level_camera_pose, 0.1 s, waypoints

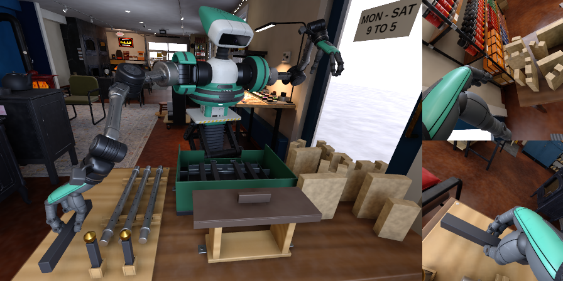R -330 395 358, 3 99 -17, -100 1 -9, 14, tips 15 32 124, 24 61 126, 7 62 125, -10 40 59, -21 40 54. L 510 29 933, 1 100 0, -41 0 91, 96, tips 15 12 123, 21 -106 124, 4 -106 125, -13 -107 122, -28 -104 102. Base. Camera 455, 2 38 92, 100 -4 0
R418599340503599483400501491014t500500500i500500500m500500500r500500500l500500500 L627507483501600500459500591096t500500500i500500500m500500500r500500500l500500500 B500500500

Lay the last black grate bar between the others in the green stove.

R420585341503599483400501491000t504528489i497485495m499488494r500500499l500500499 L628507484500600500459500591096
